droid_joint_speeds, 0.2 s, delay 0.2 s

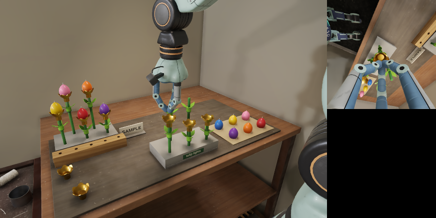R joints 5 -5 117 -1 54 19, 364 -36 207, 8 -3 -100, 92 -39 8, 0, tips 0 -6 146, 6 4 147, -5 4 147. Torso joints 239. Base. Camera 31 407 452, 57 -71 -41, -79 -62 -2

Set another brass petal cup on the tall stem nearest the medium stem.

[-0.13, -0.03, -0.15, -0.04, 0.18, 0.14, 1.00, 0.000, -0.087, 0.023, 0.086, 0.047, 0.028, -0.088, 0.052, 0.033, 0.000, 0.000, 0.000, 0.00]
